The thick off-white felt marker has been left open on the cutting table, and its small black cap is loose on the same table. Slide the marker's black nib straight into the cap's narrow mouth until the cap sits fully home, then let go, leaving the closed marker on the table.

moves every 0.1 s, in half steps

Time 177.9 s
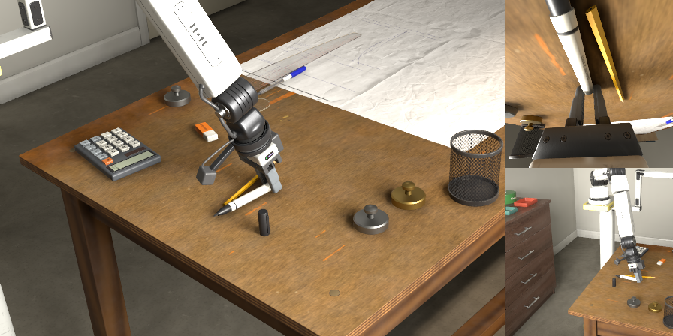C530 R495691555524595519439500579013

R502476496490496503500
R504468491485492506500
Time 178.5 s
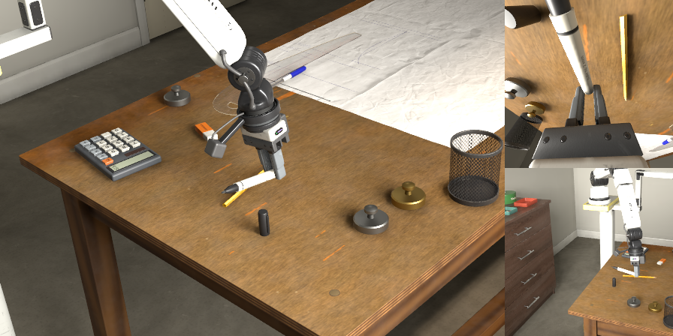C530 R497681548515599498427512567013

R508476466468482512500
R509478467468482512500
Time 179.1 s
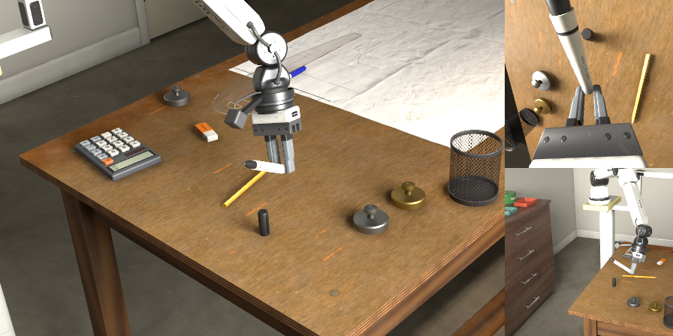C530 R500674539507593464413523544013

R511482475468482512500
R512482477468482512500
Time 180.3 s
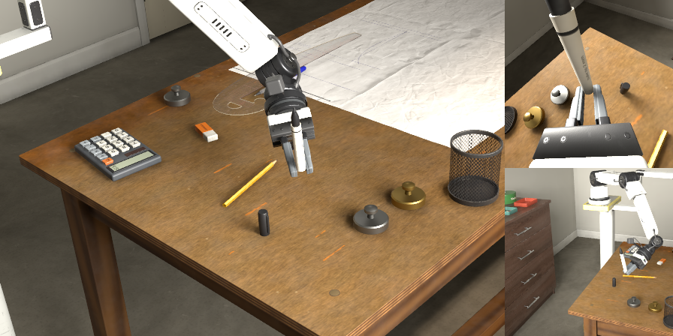C530 R507668527515548414401510489013

R508504491469480511500
R508508493473484509500
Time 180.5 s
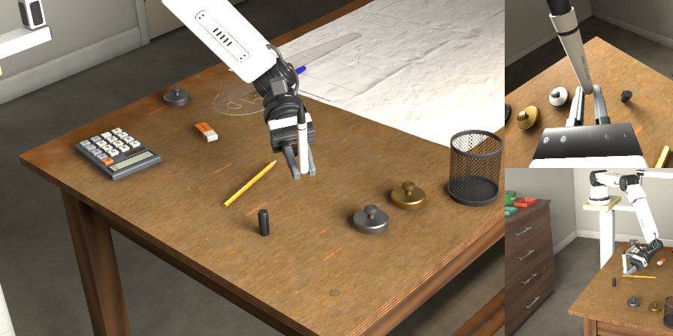C530 R508669526519539410402505481013

R506512499476488507500
R503512501484492504500
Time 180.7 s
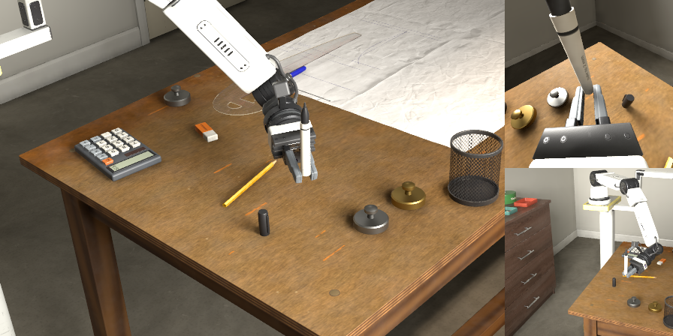C530 R509670526522532408403501477013

hold
hold
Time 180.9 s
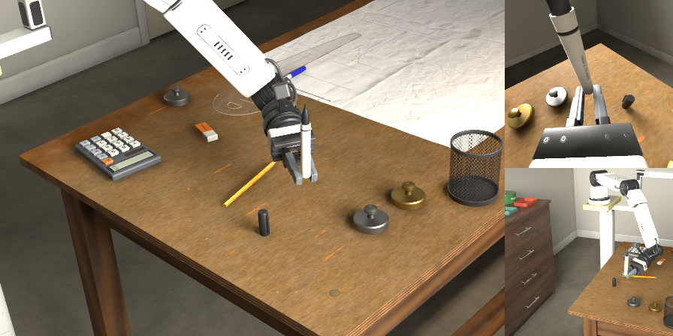C530 R509671526523531408403500476013

hold
R500502507508500502500
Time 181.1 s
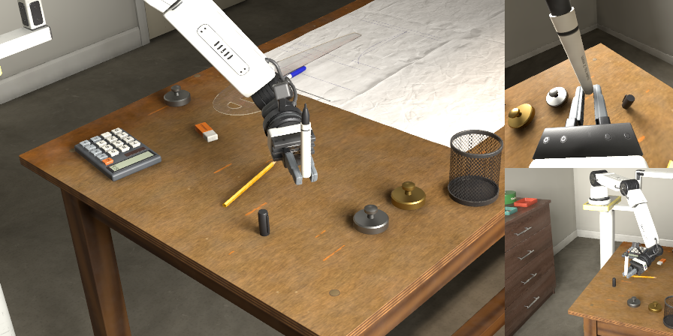C530 R509670526523531408403500476013

R501504513517502502500
R500504521527504503500
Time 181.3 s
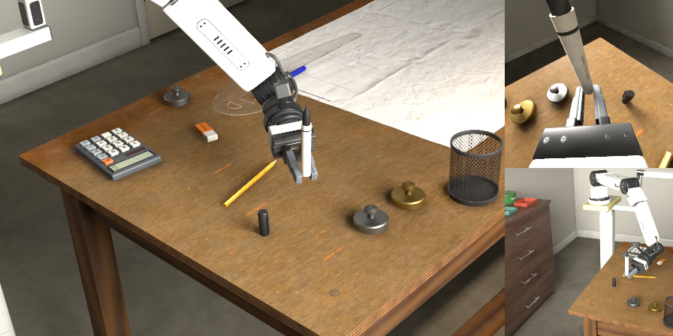C530 R509671528521539410403501477013

R499506526534504503500
R498508529540504505500
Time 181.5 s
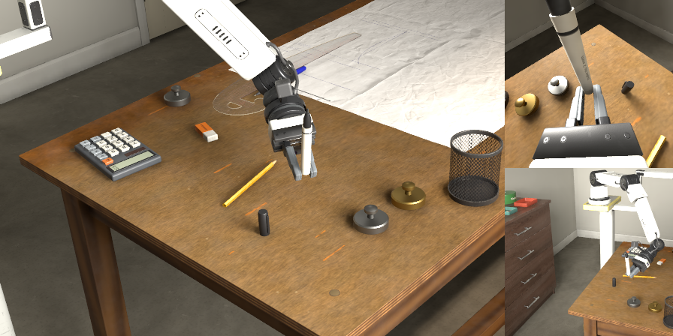C530 R509672531520551416402503479013

R498510529540506505500
R500508528537506504500
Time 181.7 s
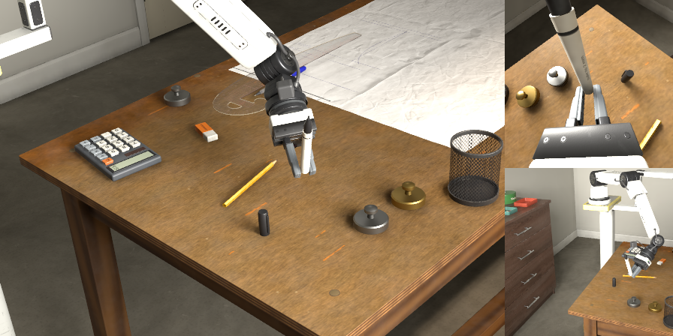C530 R509673534517563424402504482013

R501508530537504504500
R500510528540504505500
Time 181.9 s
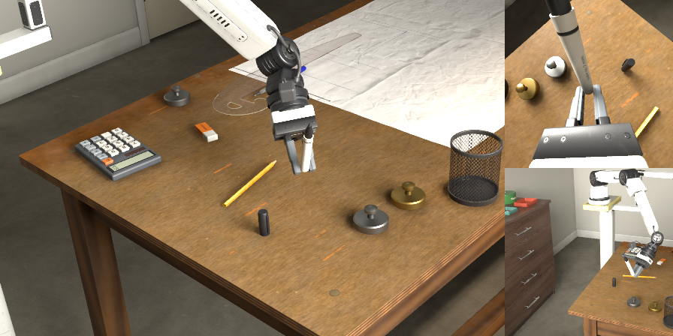C530 R509674537515573434401505483013

R500512528540506505500
R500512528539506503500
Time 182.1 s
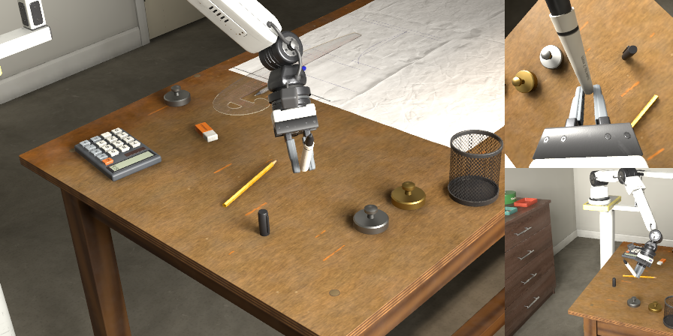C530 R508675540512583445401505487013

R501510530537506504500
R498512529538504506500
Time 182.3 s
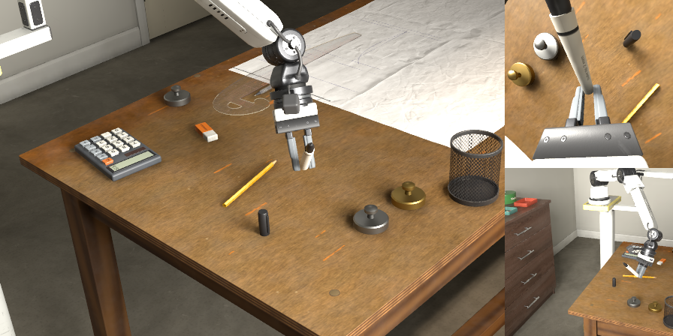C530 R509676544509590457401505489013

R498516529540504505500
R500514528539506503500
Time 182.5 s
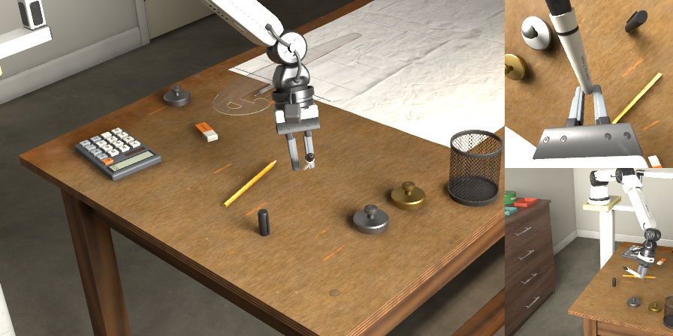C530 R508678547507595470401505491013

R498516529539506503500
R498516529538506506500
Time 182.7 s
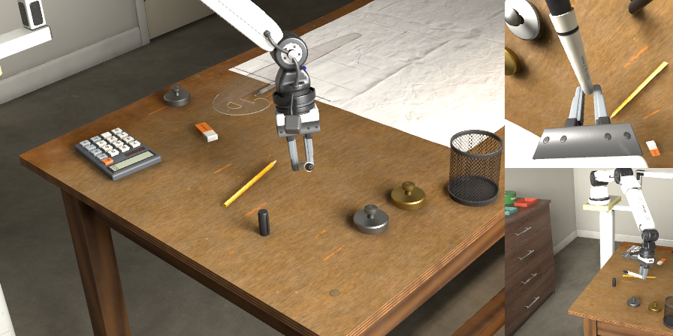C530 R508680550506599484400505494013

R499516531538504506500
R499516531539504503500
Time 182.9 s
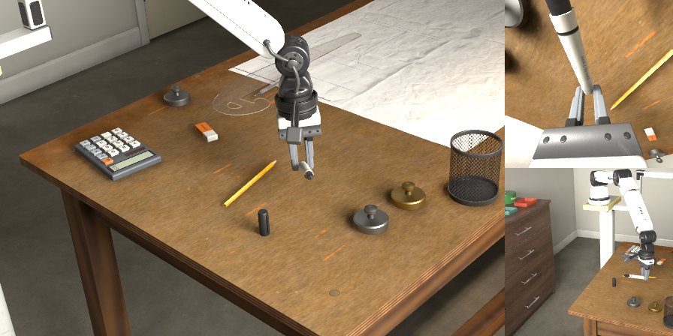C530 R508681553503600498400503496013

R498518529539506503500
R500518528537506504500
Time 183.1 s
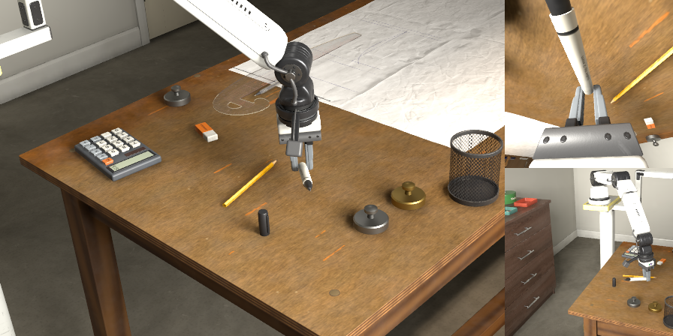C530 R508683555503600509400503498013

R499520526537504504500
R499526519530504504500
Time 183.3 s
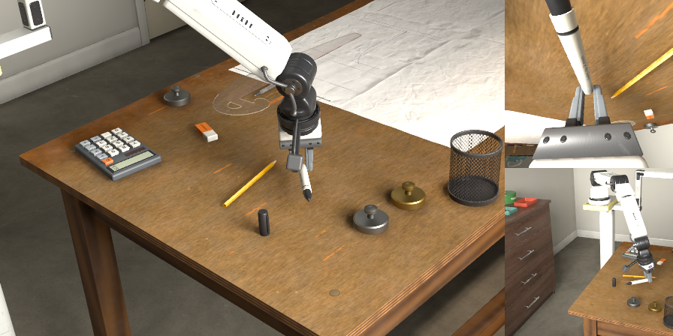C530 R508685558501597522400501500013

R499530510520504502500
R500526504
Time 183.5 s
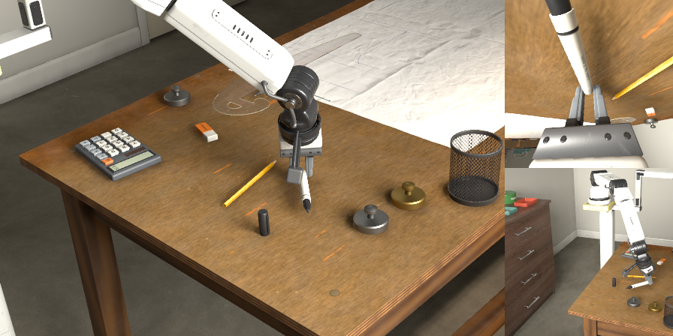C530 R508689559501595531400500502013

R501516502503500501500
R500508500
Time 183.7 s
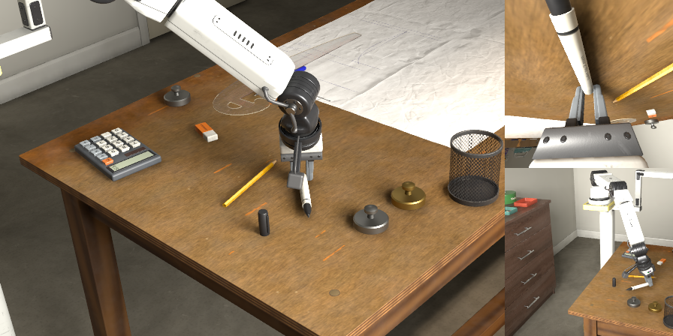C530 R508690560500595531400500502013

R500502500500500500519
hold
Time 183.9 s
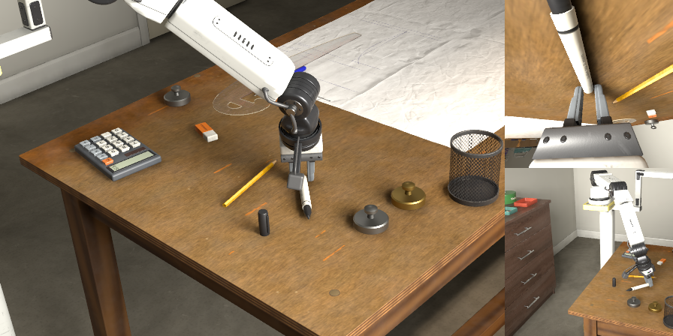C530 R508690560500595531400500502028

hold
hold
R500498500
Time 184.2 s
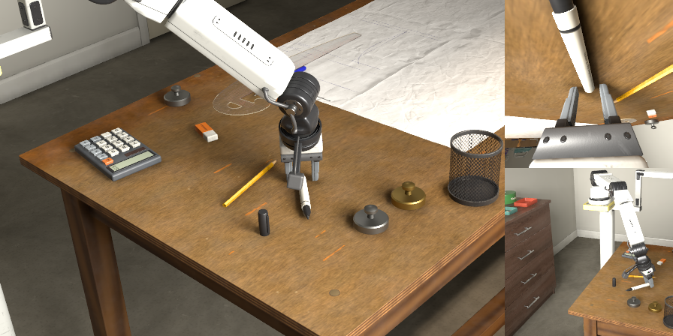C530 R508690560500595531400500502032

R499490498
R500478493
